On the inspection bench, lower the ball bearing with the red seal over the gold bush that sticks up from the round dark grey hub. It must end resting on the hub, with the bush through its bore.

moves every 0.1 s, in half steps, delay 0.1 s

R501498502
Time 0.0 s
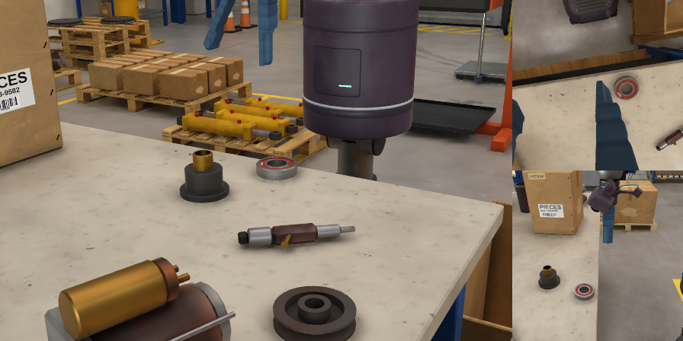C521 R502564575500600499585500448116e516437606

R505500493497500502500
R512508481494502506500
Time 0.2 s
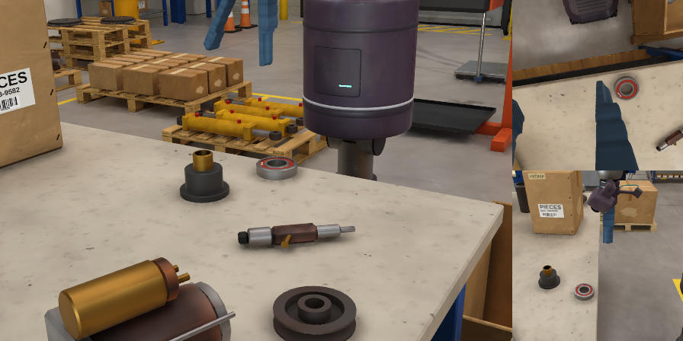C521 R502565574499600499585500448116e517437606

R523520461485504511500
R532534440480506517500
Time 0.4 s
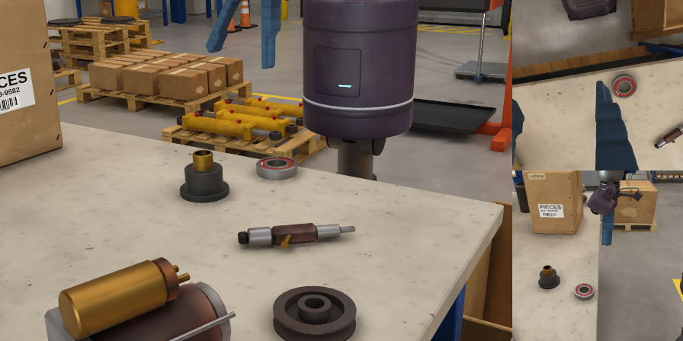C521 R505568568494600492584501446116e521439603

R538540431474506520500
R537542432473506521500
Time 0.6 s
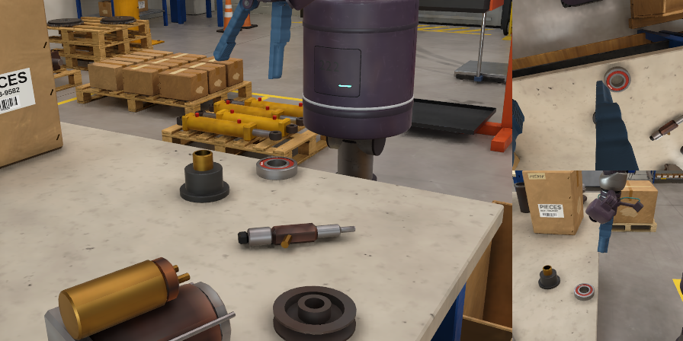C521 R508572562488598487583502444116e529442598

R533540437471508522500
R527540447470508520500
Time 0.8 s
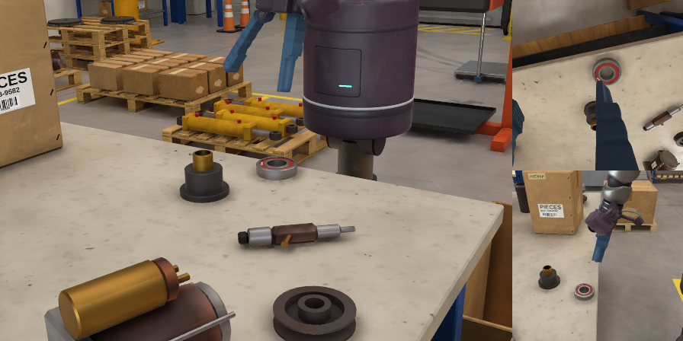C521 R512577555480595478581503442116e540447592

R522538450470506520500
R517538453471506522500
